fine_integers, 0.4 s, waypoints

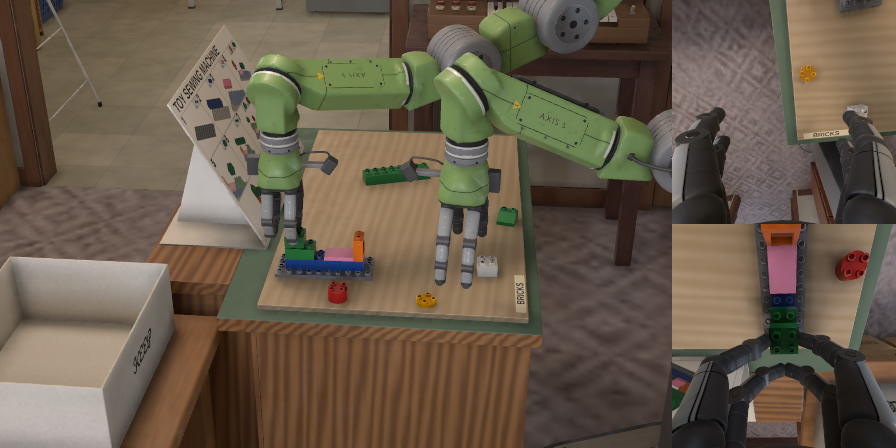R 681 -166 78, 0 1 -100, 36 93 1, 25, tips 18 -20 146, 18 21 147, -18 5 141, -18 -4 141. L 467 72 135, 0 0 -100, -51 -86 0, 126, tips 18 74 147, 18 -74 147, -18 -74 147, -18 74 147. Base. Camera 968 1285 891, -22 -85 -48, -97 26 -2
68140,-16562,7828,5747,30870,87,2456,1791,-1976,14586,1842,2080,14655,-1842,533,14112,-1842,-443,14090,46736,7233,13533,30308,-8240,-3,12610,1842,7401,14657,1842,-7408,14653,-1842,-7408,14653,-1842,7408,14653,0,0,0

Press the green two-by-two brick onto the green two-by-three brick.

68196,-16529,7217,5733,30860,61,966,1895,1060,13025,1842,-2339,12061,-1842,-1953,12564,-1842,2018,12531,46782,7198,13513,30301,-8238,-7,12610,1842,7401,14657,1842,-7409,14653,-1842,-7409,14653,-1842,7409,14653,0,2,-1
